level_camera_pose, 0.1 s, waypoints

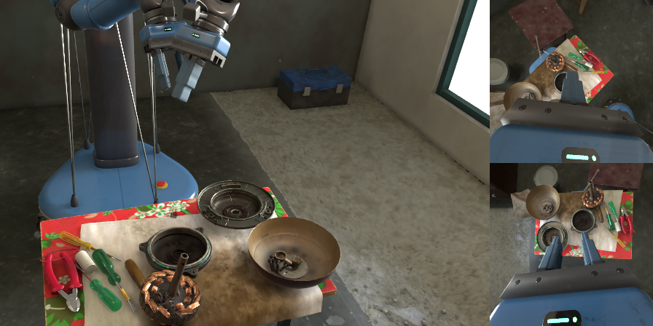R -112 456 1014, 30 82 -49, -85 0 -52, 38. L -86 414 868, -32 82 -48, -83 0 55, 0. Camera 834, 4 54 84, 100 -8 0
R472614504530582451415500448038 L478603467468582452417500555000

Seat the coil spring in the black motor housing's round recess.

R472621504529582451414500448038 L479610467469582452417500555000
